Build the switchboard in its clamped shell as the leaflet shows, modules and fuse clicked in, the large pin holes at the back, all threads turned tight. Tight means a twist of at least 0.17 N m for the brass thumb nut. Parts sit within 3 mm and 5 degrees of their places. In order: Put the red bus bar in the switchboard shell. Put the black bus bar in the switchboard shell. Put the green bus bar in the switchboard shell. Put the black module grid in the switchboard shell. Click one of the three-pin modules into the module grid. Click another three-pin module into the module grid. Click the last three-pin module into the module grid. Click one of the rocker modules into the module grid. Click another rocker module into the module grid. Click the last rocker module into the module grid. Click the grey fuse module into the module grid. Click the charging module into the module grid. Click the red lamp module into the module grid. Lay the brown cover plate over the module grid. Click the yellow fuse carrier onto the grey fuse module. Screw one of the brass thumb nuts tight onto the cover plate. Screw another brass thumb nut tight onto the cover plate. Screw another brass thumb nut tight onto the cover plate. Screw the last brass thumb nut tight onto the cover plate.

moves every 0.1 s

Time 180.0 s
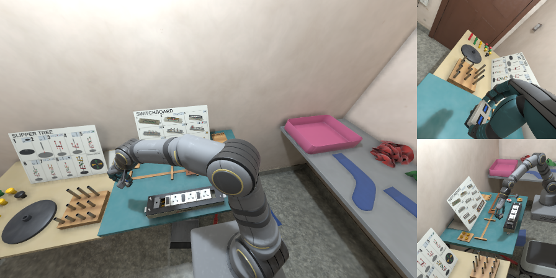C544 R418630316501600501401501514042t513513604i518567605m503567605e513560286 E490544

R572512505499452500500
R574516503498452501500
R575517503498453501500
R575518503498453500500
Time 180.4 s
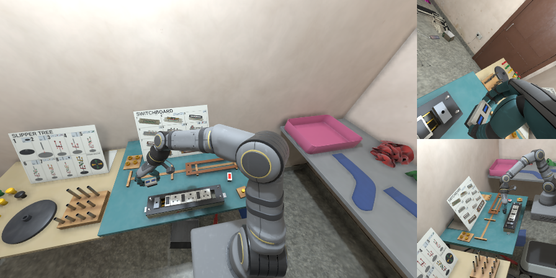C544 R442635318500600502408501460042t513513604i518567605m503567605e528560292 E490544

R575518503498453500500
R575519503498453499500e527513520
R575519503498453499500e525513518
R576519503498453499500
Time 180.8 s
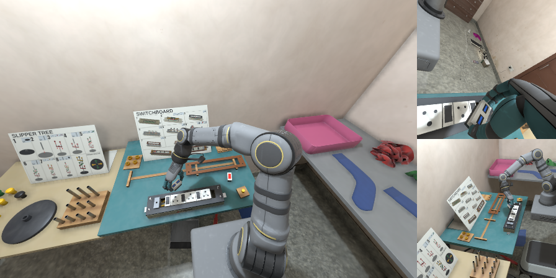C544 R467641319499600501443501418042t513513604i518567605m503567605e537563298 E490544

R575519503499453499500
R572518503499455499500
R567517503499458499500
R557517503499465499500
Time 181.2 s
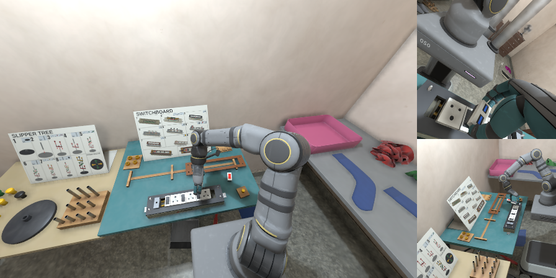C544 R492648320499600501492501400042t513513604i518567605m503567605e543566300 E490544

R546517502499472499500
R530519501499482499500
R516519501500490499500
R506514501
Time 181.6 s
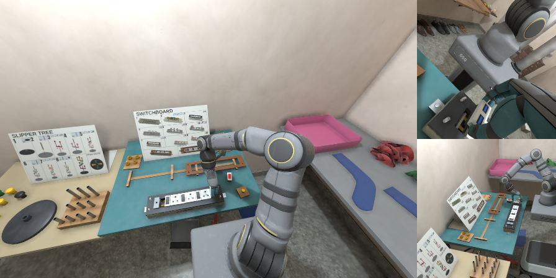C544 R504654320499600500518500402042t513513604i518567605m503567605e546567301 E490544

R502507501500499499500
hold
hold
hold
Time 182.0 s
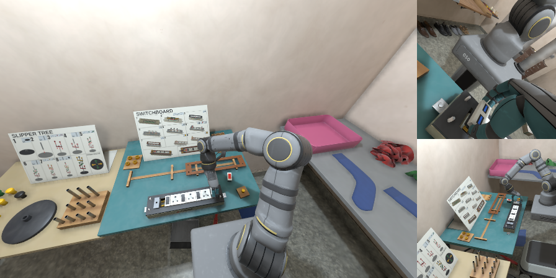C544 R504656321500600500519500402042t513513604i518567605m503567605e546568302 E490544

R500506500500499500500
R500512499499499500500
R500515499
R500514500
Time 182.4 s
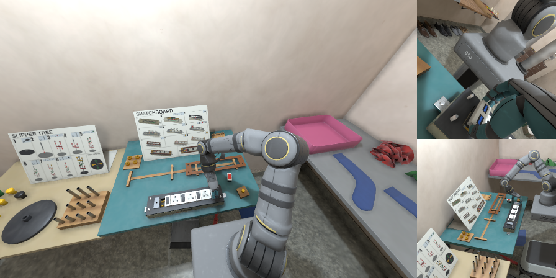C544 R504660320500600499520499402042t513513604i518567605m503567605e546570304 E490544

R500510500
R500505500
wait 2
Rt502527494i500483497m500490498
Rt503531491i500480496m500488497
R501504501t503532491i499479496
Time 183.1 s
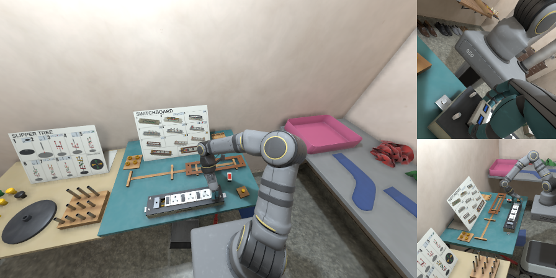C544 R504662320500600499520499402042t513513604i518567605m503567605e546571306 E490544

R501508501m500488497
R500510501
R500511500
R500513500
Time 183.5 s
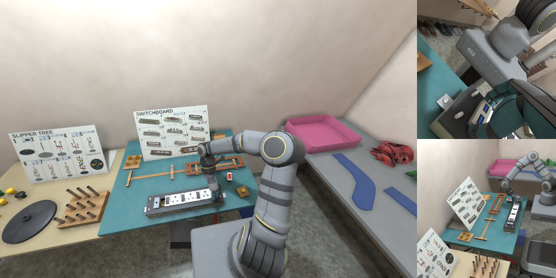C544 R504663320500600499520499402041t513513604i517566605m503566605e546572307 E490544

R500514500
hold
R500510501
R500504501
R500498501
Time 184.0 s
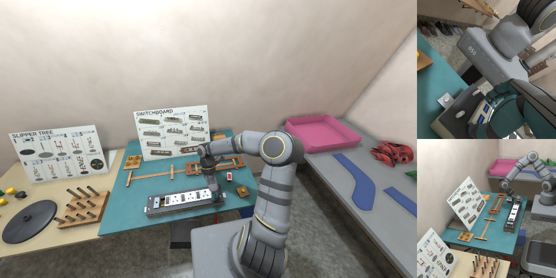C544 R504664321500600500520500402041t514513604i517566605m503566605e545572307 E490544

R500496501
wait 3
Rt501517497i500489499m501494499
Rt500499500i500499500m500499500
Ri500501500m500501500
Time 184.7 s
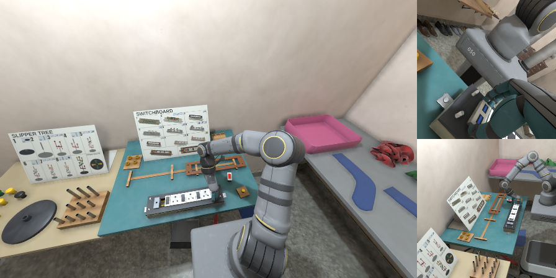C544 R504663320500600499520499402044t514512605i517568606m503568606e546572307 E490544

Rt500498500i500501500m500501500
Rt500499500i500502500m500502500
Rt500498500i500502500m500503500
Rt500493500i500507500m500506500
R501500500t499495500i500505500m500504500
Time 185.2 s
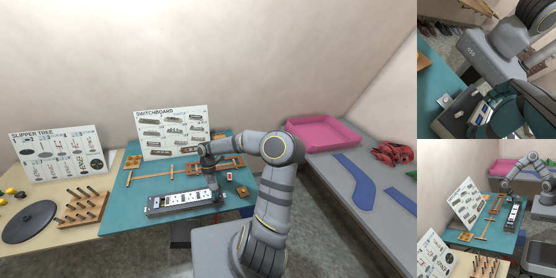C544 R504663320500600499520499402050t514509605i517571606m503571606e546572306 E490544

Ri500502500m500501500
Ri500498500
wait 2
Rt500501500
hold
R501494501
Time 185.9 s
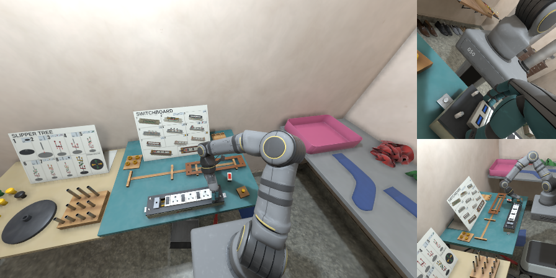C544 R504663320500600499520499402055t513506605i517572606m503573606e546572306 E490544

R503483503
R508477509500502500500t500499500i500502500m501502500
R516477518500505500500
R526485530500508500500
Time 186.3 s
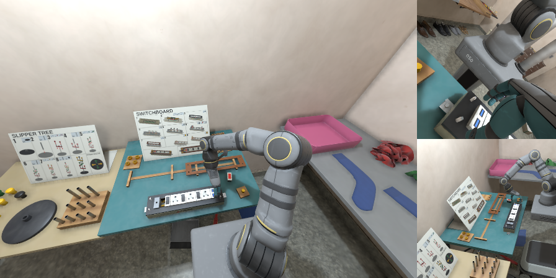C544 R507656324500600499516499401056t513505605i517574606m504574606e547569303 E490544

R536492541500511500500
R542498548500513500500
R545502551501514500500
R540509545501512500500
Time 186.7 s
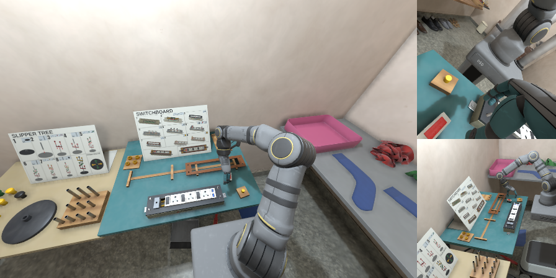C544 R521655340499600499501499400057t513505605i517574606m504574606e552573306 E490544

R531519533501509499500
R519525520
R509526510
R503520504501501500500
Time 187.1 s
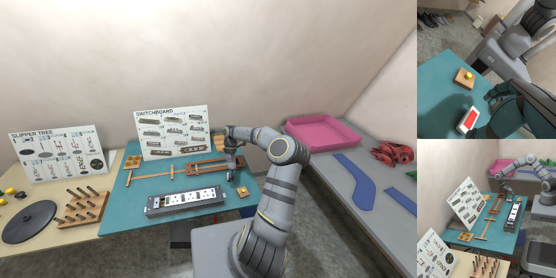C544 R527663347500600499495499400057t513505605i517574606m504574606e554580311 E490544

hold
hold
R500501500500500500500
R500500500
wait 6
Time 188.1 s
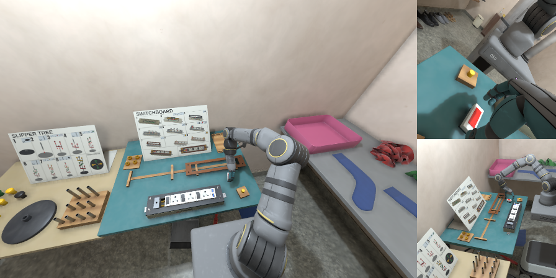C544 R527665347500600500495500400057t513505605i517574606m504574606e555581312 E490544

R499507499i500501500
R499514498t500505500i500498500m500498500
R499517498t500501500i500500499m500499500
R500515499t500503500i500499500
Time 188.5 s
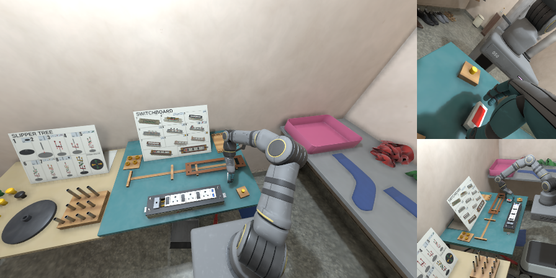C544 R527670347500600500495500400054t513507605i517573605m504573606e555583313 E490544

R500509500t500508499i500495500m500496499
Rt500504500i500496500m500495500
Rt500508500i500491500m500490500
R500500500t499500500i500489500m500489500
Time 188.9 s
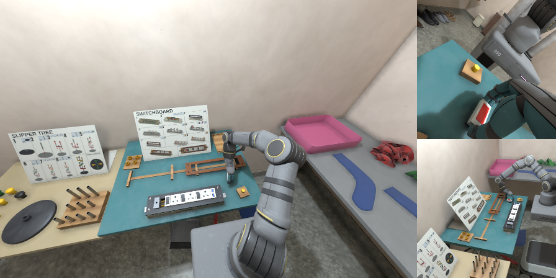C544 R527671347500600500495500400044t513512605i517568606m504568606e555584313 E490544

Rt500506500i500497500m500500499
Rt501515498i500496499m500500499
Rt502523496i500495499m500500499
R500498500t501519496i500492499m500497499
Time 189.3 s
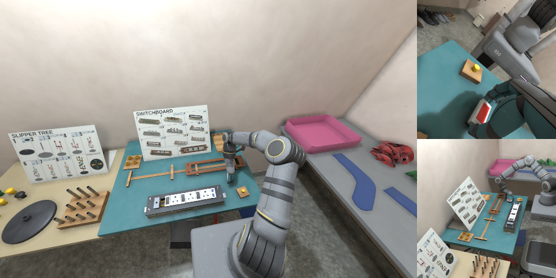C544 R527671347500600500495500400043t513515604i518569605m504570605e555584313 E490544

R500488500t501518496i500487498m500492498
R500476500
R501465500m500491499
R500460500m500492499
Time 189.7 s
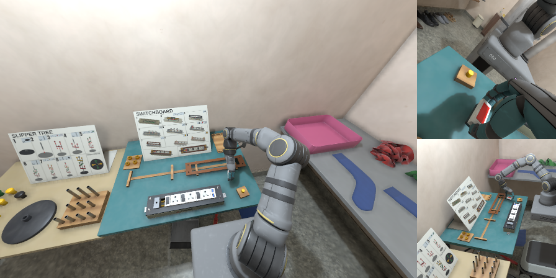C544 R527663347500600500495500400042t513514604i518568605m504569605e555581311 E490544

R494460498500499500500
R486464494
R472475487500497500500
R459485481499496500500
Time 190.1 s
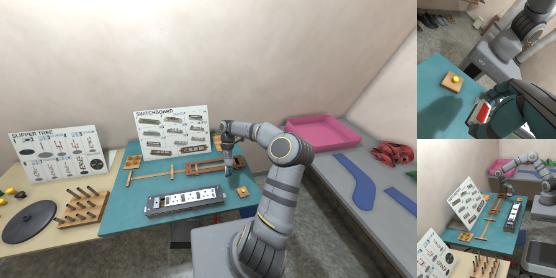C544 R521652344500600501497501400042t513514604i518568605m504568605e552574307 E490544

R446494476499495500500
R438498472499495500500
R433499469500495500500
R431499468500495500500
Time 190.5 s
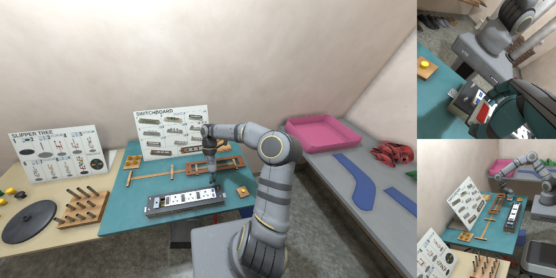C544 R500651334501600500503500400042t513514604i518568605m504568605e545572308 E490544

R430499468500494501500
R431500468500494501500
R431500468500494501500
R431500469500495501500
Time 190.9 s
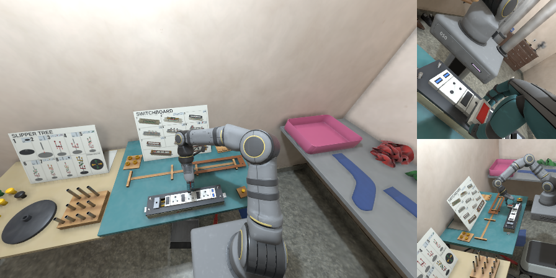C544 R476651323501600500510500401042t513514604i518568605m504568605e533574311 E490544

R431499469500494501500
R433500469500494501500
R438502471500495501500
R447506475500496501500
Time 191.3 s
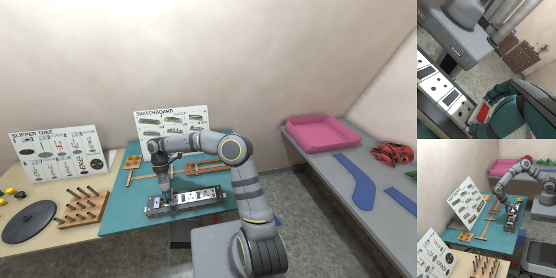C544 R454652313500600500517500401042t513514604i518568605m504568605e518580313 E490544

R465511484
R481515492
R493512497
hold
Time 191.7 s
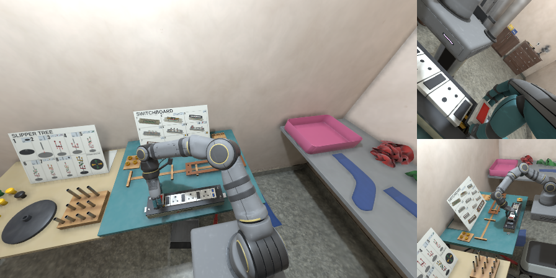C544 R446656309500600500518500402042t513514604i518568605m504568605e510585314 E490544

R501502501500500500500
hold
hold
hold
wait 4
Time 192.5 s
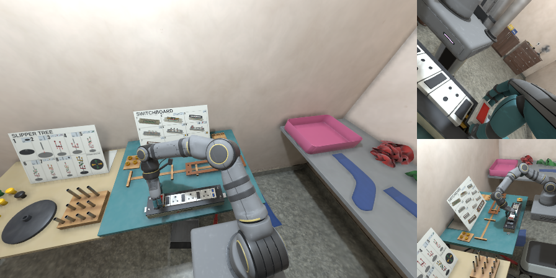C544 R447656310500600500518500402042t513514604i518568605m504568605e510585314 E490544

R502505501499500501500
R502512501499500502500
R502515501
R501514501500500502500
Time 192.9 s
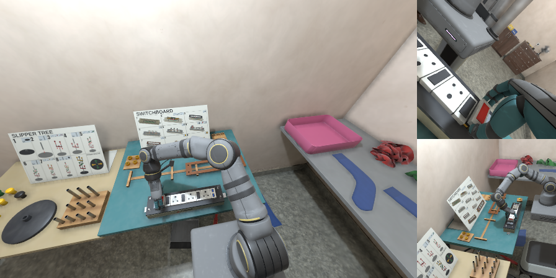C544 R447660310499600499518500402042t513514604i518568605m504568605e510586315 E490544

R500509501
hold
R501502500
R501501500
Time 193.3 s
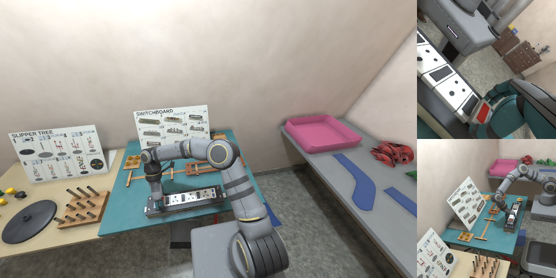C544 R447662310498600499518500402042t513514604i518568605m504568605e510587315 E490544

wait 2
Rt503527493i499483497m500490498
R501501500t504531490i499480496m500489497
R501504500t504532490i499479496m500488497
R501507500
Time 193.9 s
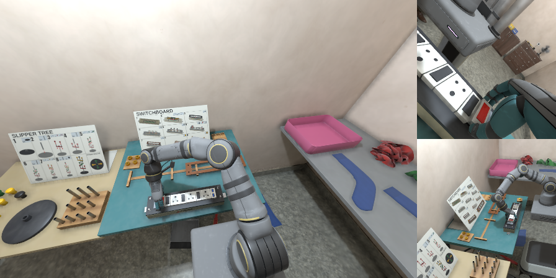C544 R447662310498600499518500402041t514514604i517568605m504568605e510587315 E490544

R501510500
R501511500
R501513500
R500514501
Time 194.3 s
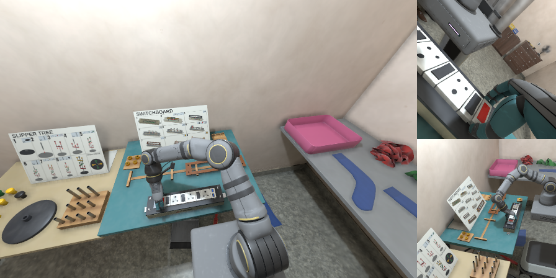C544 R446664310497600500519500402041t513514604i517568605m503568605e510588316 E490544

hold
R501510501t502532490
R501503501
R501497501
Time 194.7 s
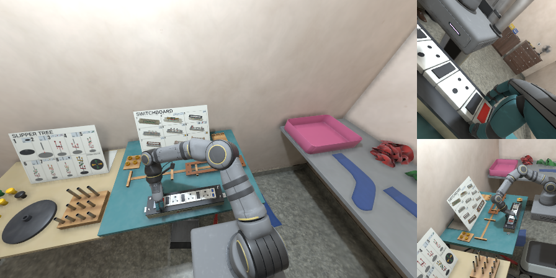C544 R446664310498600499519500402041t513514604i517568605m503568605e509588316 E490544

R501496501
hold
R501497500
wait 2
Rt501516497i500489499m500494499
Rt500501500i500501500m500499500
Rt500499500m500501500
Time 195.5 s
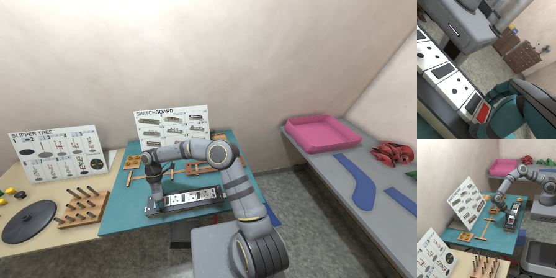C544 R447664310498600499518500402044t513513605i517569605m503569605e510588316 E490544

Rt500499500i500502500m500502500
Rt500499500i500502500m500502500
Rt500498500i500502500m500503500
Rt500491500i500505500m500506500
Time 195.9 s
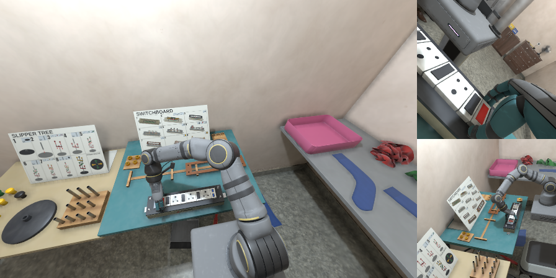C544 R447663310498600499518500402048t513511605i517571605m503572605e510588316 E490544

Rt500493500i500504500m500504500
Rt500496500i501501500m500501500
Ri501498500m500498500
hold
Ri500499500
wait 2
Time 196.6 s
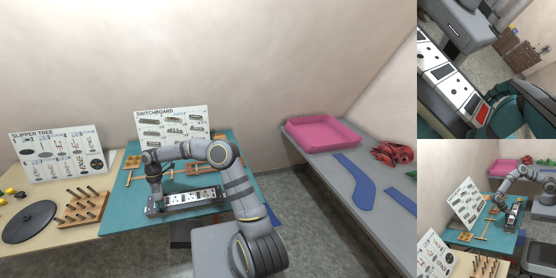C544 R447663310498600499518500402055t513506605i518573605m503573605e510588316 E490544

R501494501
R501484502500501500500
R502477507500504500500
R504476513500508500500
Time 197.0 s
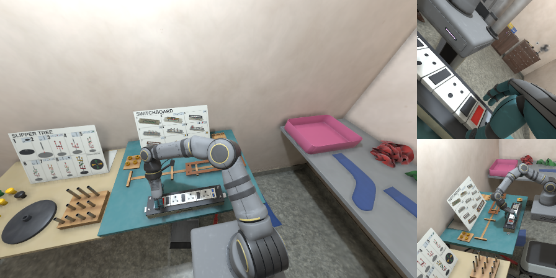C544 R447658311498600500516500401055t513506605i518573605m503573605e511586315 E490544

R505481517500510500500
R505488517500510500500
R504494513500508500500
hold
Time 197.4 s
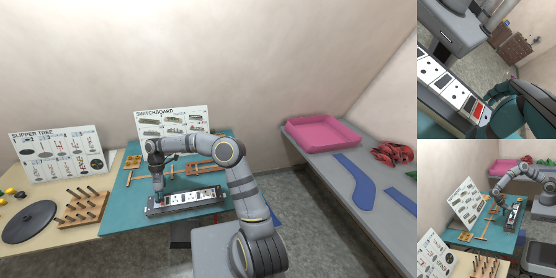C544 R448654316498600500505500400055t513506605i518573605m503573605e514584315 E490544

hold
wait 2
Rt500499500i500502500
Rt500490500i500512498m500506499
Rt499478496i500525492m500517496
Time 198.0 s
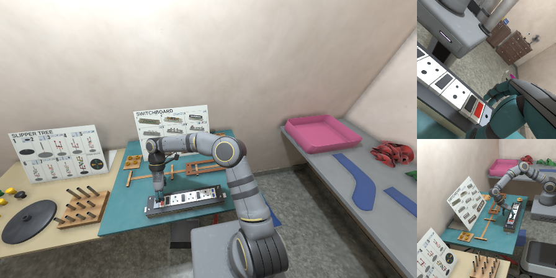C544 R448654316498600500504500400059t513504605i518576605m503574605e514584315 E490544

Rt500469488i500532486m500527492
Rt499473486i500525488m500531487
Ri500516490
Rt500492492m500513492
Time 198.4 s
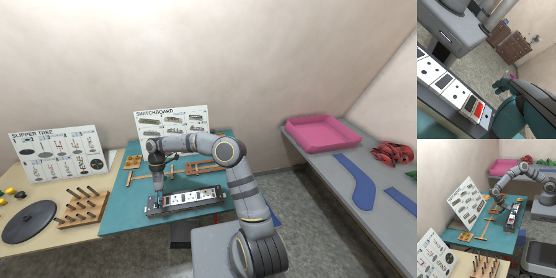C544 R448654316498600500504500400081t512472593i518607592m503606594e514584315 E490544

hold
hold
B497499500
B487497500
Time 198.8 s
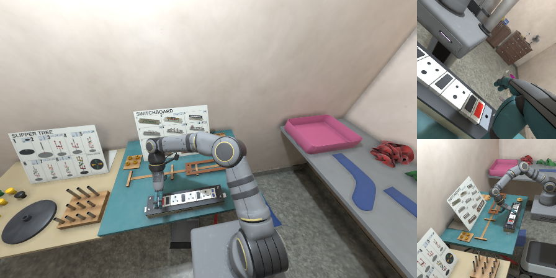C544 R448654316498600500504500400081t513469589i518610589m503611591e515584315 E490544

R501499499 B474493500
B461489500
B450487500
B443485500
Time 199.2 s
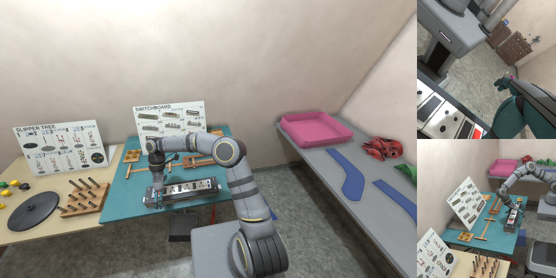C544 R448654316498600500504500400081t513469589i518610589m503611591e514584314 E490544

B441485500
B442485500
B446486500
B454488500
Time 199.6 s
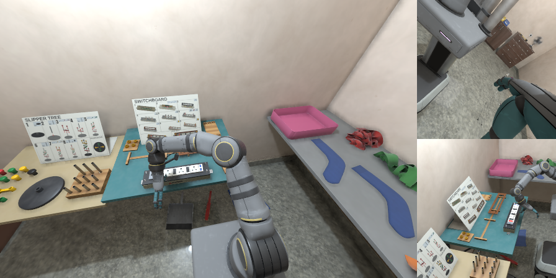C544 R448654317498600500504500400081t513469589i518610589m503611591e514584315 E490544

B465491500
B479494500
hold
hold
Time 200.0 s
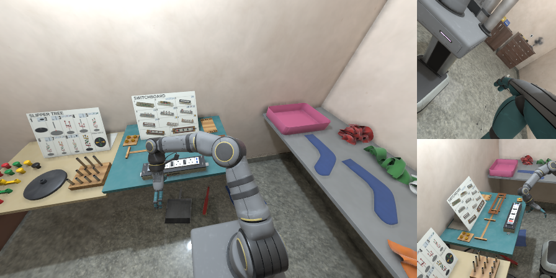C544 R448654317498600500504500400081t513469589i518610589m503611591e514584316 E490544

hold
hold
hold
hold
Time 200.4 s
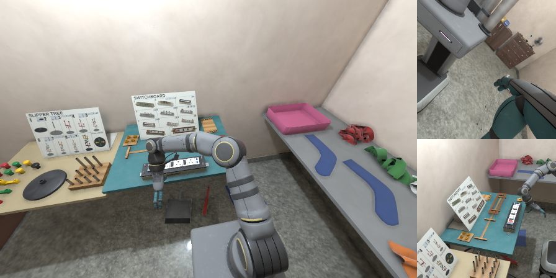C544 R448654316498600500504500400081t513469589i518610589m503611591e514584315 E490544

R504499508500506500500t500501501i500499501m500499501
R507498516500513500500t500506506i500493506m500493506
R512497528500522500500t500511509i500488509m500488509
R515497537500530500500t500511508i500488509m500488509
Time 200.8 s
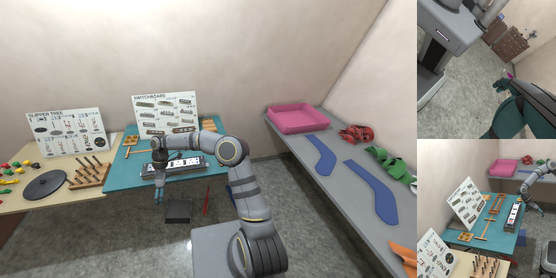C544 R450654321498600500492500400081t512474594i518605594m503605596e517583315 E490544

R519496546499537500500t500508505i500494504m500494504
R522496552499543500500i500495503m500495503
R523495556499546500500t500503502i500496502
R524495557500547500500t500500501i500498501m500498501
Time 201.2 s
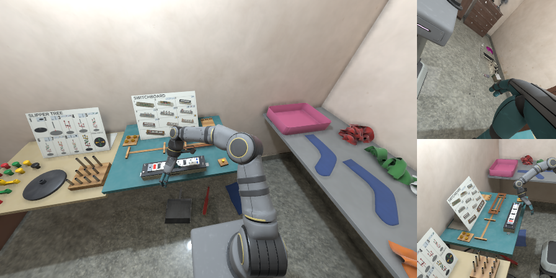C544 R456653337499600500447499415081t513482599i518597600m503597601e527581316 E490544

R524495558500548501500t500503501i500492504m500495502
R524495558500548501500t500497499i500499501m500499501
R524495558500548501500t500502500
R524495558500547500500t500512504i500494502m500496501
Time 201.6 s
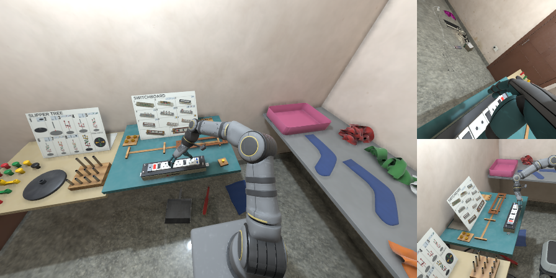C544 R464651357498600500410499457081t513482600i518593602m503595602e534579314 E490544

R523495558500547500500t500501500i500502499m500501499
R523495558500548501500
R523497557501548501500m500503499
R523500555501548501500
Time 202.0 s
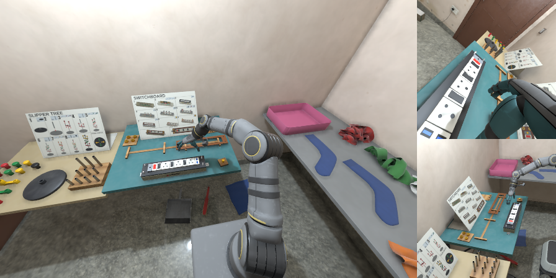C544 R472650377498600501401498512081t512484600i518595601m503595602e536577313 E490544

R521504553501547501500
R520508551501547501500
R519513549501547501500
R519518548501548500500
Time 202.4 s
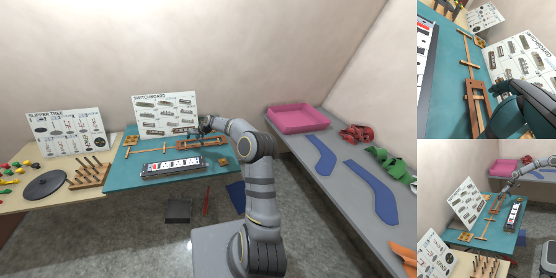C544 R479652395498600501423498563081t513483600i518595601m503596602e531577313 E490544

R517521545501547500500
R516522542502545500500
R513523535502538500500
R509524527502529500500
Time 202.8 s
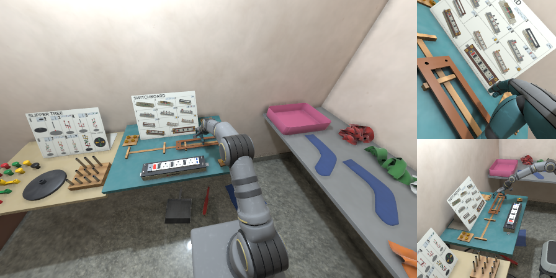C544 R485660409498600502465497594081t513483600i518595601m503596602e517583315 E490544

R505524517502518500500
R502523508501510499500
R500516503501504499500
hold
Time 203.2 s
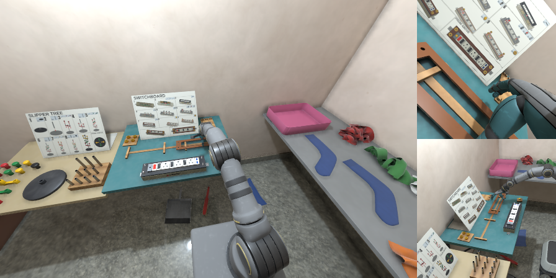C544 R486667414499600504482496598081t513483600i518595601m503596602e511590317 E490544

hold
hold
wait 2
R501500499
hold
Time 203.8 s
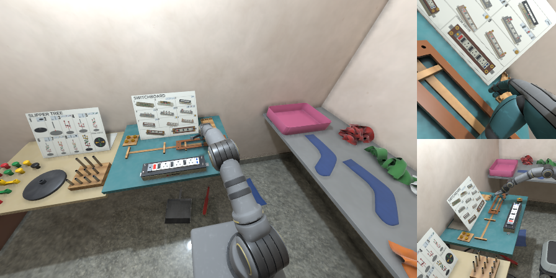C544 R486668414499600504482496598081t513483600i518595601m503596602e511590317 E490544

R500500499
hold
hold
hold
R501506500t500501501i500499501m500499501
